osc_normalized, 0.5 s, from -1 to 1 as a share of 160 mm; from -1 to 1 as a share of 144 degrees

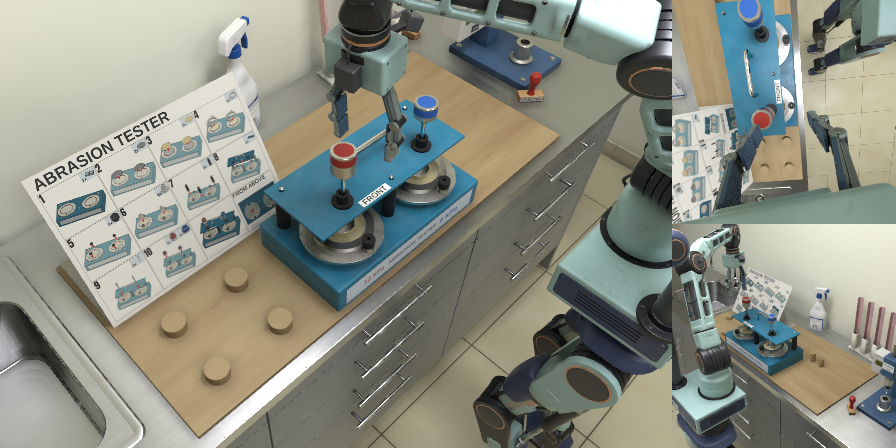R 387 348 358, 1 -9 -100, -99 -17 0, 80. Base. Camera -91 887 1002, 46 -46 -76, -70 -72 1

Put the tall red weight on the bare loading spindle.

[-0.023, 0.001, 0.007, 0.000, 0.000, 0.000, -0.16, 0.000, 0.000, 0.000]
